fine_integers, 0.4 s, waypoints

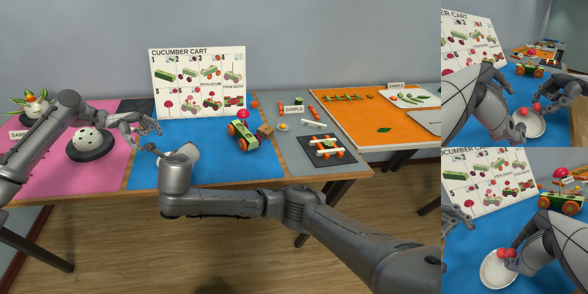R 614 106 48, 48 48 -73, 71 -70 0, 9, tips 16 33 135, 16 70 136, 7 47 74, -11 45 66. L 655 188 93, -40 -58 -71, -70 70 -18, 40, tips 13 -12 129, 16 -90 130, 7 -47 80, -11 -43 71. Base. Camera 137 -5 556, 71 -7 -70, -9 -100 0
61410,10554,4773,-24799,-10367,-9797,941,1564,3308,13460,1642,6999,13558,736,4739,7351,-1074,4458,6615,65511,18798,9263,8548,-22894,5730,3993,1272,-1209,12918,1599,-8986,13035,665,-4659,8025,-1086,-4341,7127,0,0,0

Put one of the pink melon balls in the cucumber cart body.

64524,-4677,7500,-23844,-9868,-11156,0,1651,3915,13331,1716,6406,13427,727,4736,7337,-1072,4461,6606,65521,18718,9273,8551,-22898,5722,4040,1223,-1217,12909,1552,-9024,13115,666,-4660,8035,-1088,-4392,7125,-1,-9,2
